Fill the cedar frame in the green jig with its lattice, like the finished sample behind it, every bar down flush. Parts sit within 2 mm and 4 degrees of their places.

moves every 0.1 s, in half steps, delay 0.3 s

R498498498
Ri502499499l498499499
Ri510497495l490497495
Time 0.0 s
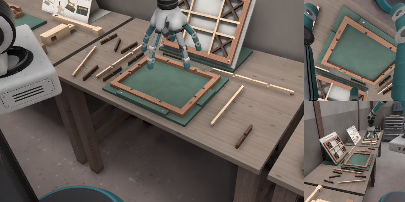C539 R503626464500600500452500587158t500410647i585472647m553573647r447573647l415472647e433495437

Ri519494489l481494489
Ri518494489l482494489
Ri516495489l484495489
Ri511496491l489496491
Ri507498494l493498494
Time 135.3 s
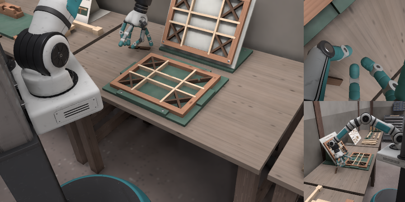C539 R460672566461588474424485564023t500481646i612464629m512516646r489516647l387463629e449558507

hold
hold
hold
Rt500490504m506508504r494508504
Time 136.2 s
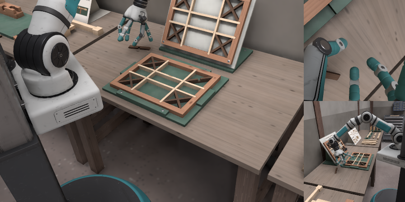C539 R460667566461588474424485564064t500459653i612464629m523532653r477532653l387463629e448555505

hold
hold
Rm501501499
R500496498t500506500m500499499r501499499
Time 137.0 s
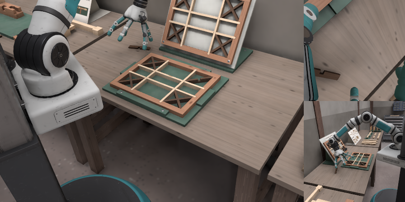C539 R461667566461589475426485565157t500415647i612464629m551571647r449570647l387463629e448555505

R515498519507556478500t500505500m494492500r506492500
R513496519507564476500t500504500m494492500r506491500
R513496517504566474500t500504500m494491500r506491500
R513496517500566474500t500505500m494491500r506491500
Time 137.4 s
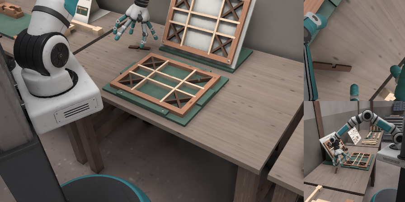C539 R463667570465593487442489581135t500426647i612464629m545562647r455562647l387463629e448552503

R511498519496566474500t500507500m493491500r507491500
R511500521494566474500t500508500m493491500r507491500
R516506525492566474500t500508500m493491500r507491500
R520516531491562477500t500508500m493491500r507491500
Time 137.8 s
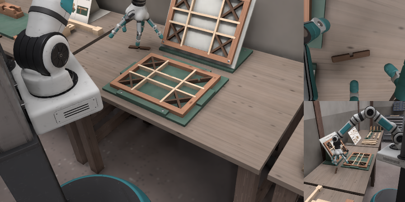C539 R467667575481598502486495599114t500432647i612464629m537551647r462551647l387463629e445546499

R522542531493540484500t500507500m493490499r507491499
R520560529498518494500t500508500m493490495r507491495
R513556515t500509500m493490491r507490491
R504536506t500510499m494491488r506491488
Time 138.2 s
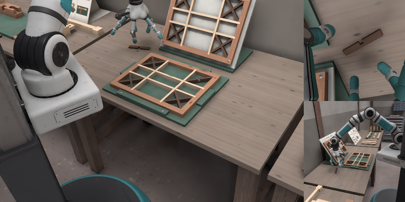C539 R471670581499600501530500595089t500442647i612464629m529540647r471540647l387463629e441547502

R500516498t500510496m494492491r506492491
Rt500511492m494492494r506492494
Rt500511489m494492498r506492498
Rt500510490m497495499r504495499
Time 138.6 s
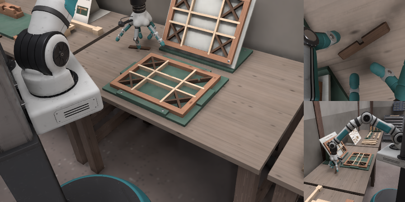C539 R474681585500600500534500594060t500454646i612464629m520527636r480528636l387463629e444556508

Rt500510494m498497500r502497500
Rt500509497
Rt500507499
Rt500495502m499498499r501498499
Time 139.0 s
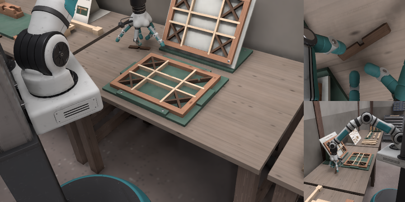C539 R474681585500600500534500594038t500468634i612464629m514520633r486520633l387463629e444557508

Rt500500498i498500502m496495497r504495497l503501503
Rt500503499i501500500m499500500r500499500l499500500
Rm501501501r499501501l499500500
hold
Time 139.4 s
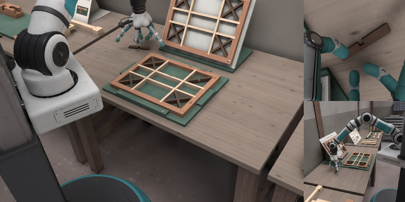C539 R474681585500600500534500594033t500472634i612464629m513518632r487518632l387463629e444557508

hold
R498504498
R498510498m500501500
R500520498500498500500
R500526498
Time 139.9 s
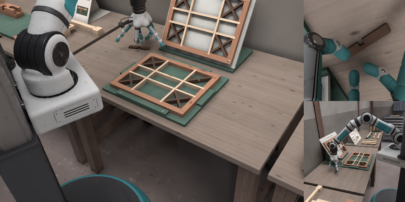C539 R474681585500600500534500594030t500477632i613464629m513518632r487518633l387464629e444557508

R500526498
R500518498
R500514498
R498516498
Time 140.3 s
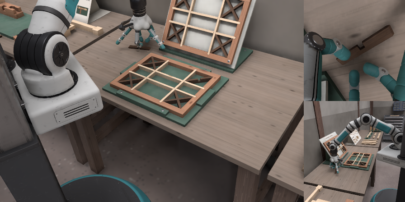C539 R474685585500600500533500594030t500477632i613464629m513519633r487518633l387464629e444559510

R498514498
R500508498
hold
hold
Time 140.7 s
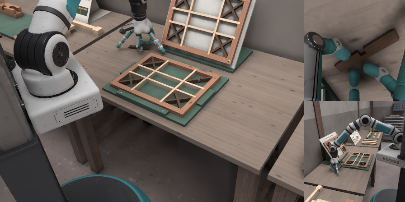C539 R474689585500600500533500594030t500477632i613464629m513519633r487518633l387464629e445562511

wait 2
Rt500501500m499499500r501499500
Rt500505500m497496500r503496500
hold
Rt500504500m497496500r503496500
Rt500504500m497496500r503496500
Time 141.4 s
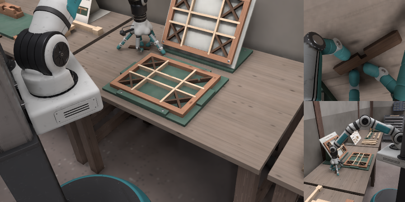C539 R474691585500600500533500594029t500477632i613464629m513518633r487518633l387464629e445563511

Rt500504500m497496500r503496500
Rt500499500m499498500r500500499
Rt500502498i499500501m499498498r501498498l501500501
Rt500504496i496501503m499497496r502496496l504501504
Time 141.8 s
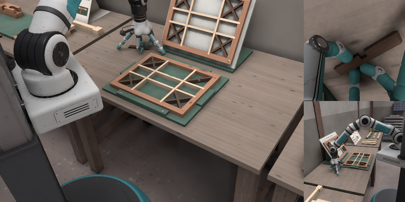C539 R474691585500600500533500594018t500483633i613464629m509514633r490514634l387464629e445563511

Rt500505496i494502506m498496496l506502505
Rt500505497i494502505l507502506
Ri494502505m499496498l506502505
Ri494502505l506502505
Rt500504498i494502505l506502505
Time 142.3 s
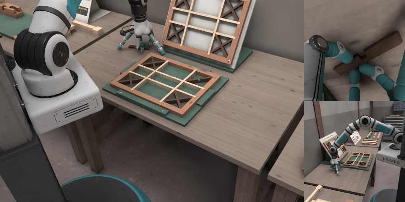C539 R474691585500600500533500594017t500483632i609465633m509513632r491513632l392465633e445563511

R498498498500498500500
hold
hold
R500496498i496501503r501495498l504501503
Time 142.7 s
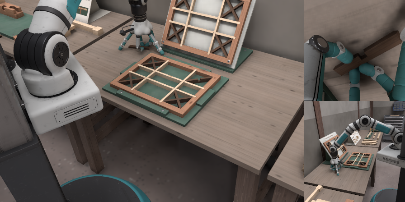C539 R474690585500600500533500594017t500483632i605466636m509513632r491513632l395466636e445563511

R500490498
R500484498
R500480498
R500466496
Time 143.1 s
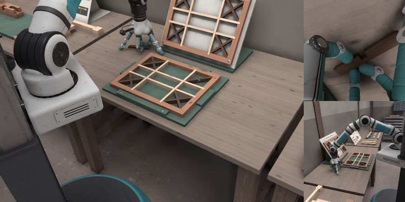C539 R473690585500600499533501595017t500483632i603467638m509513632r491513633l398467638e445562511

R498450492500496500500
R491436477500488500500
R483436453500478500500
R473450423500468500500
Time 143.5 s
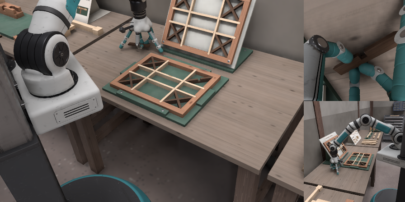C539 R473685585500600500532500595017t500483632i600468640m509513632r491513633l400467640e444558509

R466468402500458500500
R462484394500448500500
R460494392498440500500
R462498392498434500500
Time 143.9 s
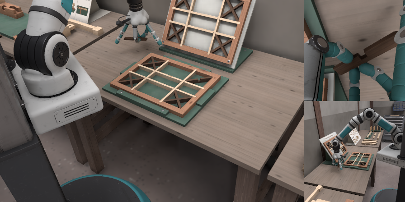C539 R470674575500600500518500598017t500483632i600468640m509513632r491513633l400467640e441547501

R462498394498432500500
R462498392498434500500
R462498392500438500500i499500500m500495498r501495497
R461502390500446500500
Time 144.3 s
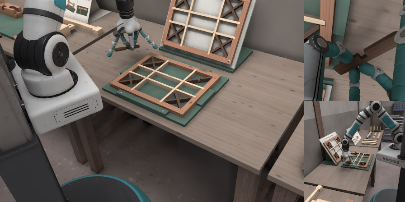C539 R462672553500600500475500597017t500483632i600468640m509513632r491513633l400467640e436534489

R462506392498456500500
R466516406498466500500i496501502
R473524423498476500500i494502503
R483528451498486500500
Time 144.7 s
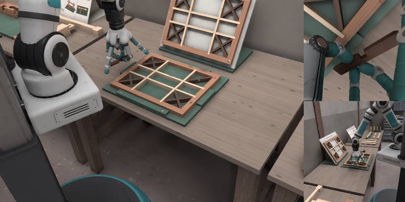C539 R454672530500600501435500576017t500483632i599468641m509513633r491513633l400467640e432525477

R491524477i495501503m500495497r500495497
R498514492i495501502
R500504496
hold
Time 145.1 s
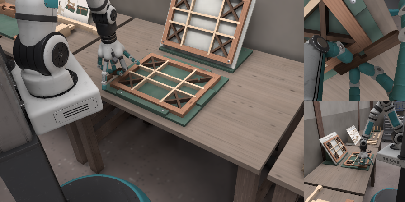C539 R448677514501600500421500562017t500483632i594470643m509513633r491513633l400467640e430523473

hold
R500504498502500504500
R500508500504500508500
R502512500504500508500
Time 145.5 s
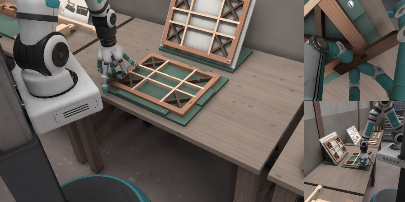C539 R448679513500600500421501562017t500483632i589471645m509513633r491513633l400467640e431524474

R502512498504500508500
R500510498
R500506498
R498504498
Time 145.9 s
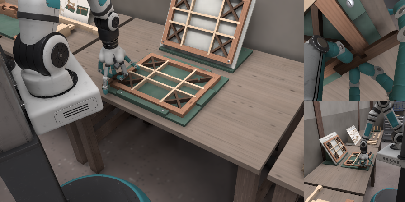C539 R448682514495600502421495562017t500483632i589471645m509513633r491513633l400467640e434525476

R500502498
R500500498
hold
hold
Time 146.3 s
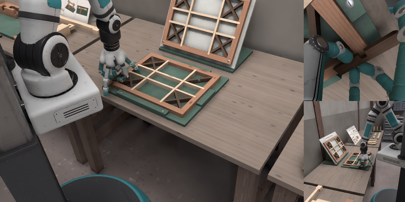C539 R447683514494600503421494562017t500483632i589471645m509513633r491513633l400467640e434526477

Rt500502499m501498499r500497499
Rt500500499m500499500r500499500
Rt500499500m500501500r500501500
Rt500499500m500501500r499501500
Rt500499500m501501500
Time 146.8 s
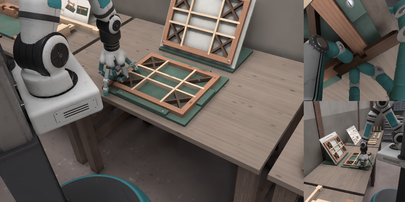C539 R448683514494600503421494562017t500482632i589471645m509513633r491513633l400467640e435526477

Rt500499500i502500499m502502500r498502500l499500499
Rt500495500i503499499m504505500r497504500
Ri513496493r497505500l495498496
Rt500498500i516495491m503503500l492497494
Ri515495490
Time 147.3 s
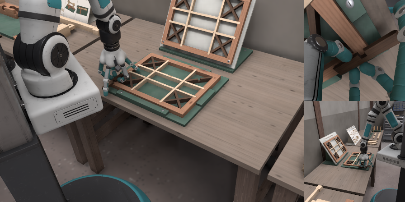C539 R448683514494600503421494562020t500480633i589471645m510514633r490514633l400467640e435526477

Ri511497492l490497491
Ri505499496r499500499
Ri504499497l493498494
Ri503499497
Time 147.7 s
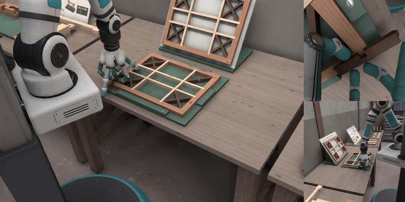C539 R448683514494600503421494562030t500477633i607465635m513518633r487519633l395466636e435526477

hold
R500492498i503499497
R500482498
R500464496
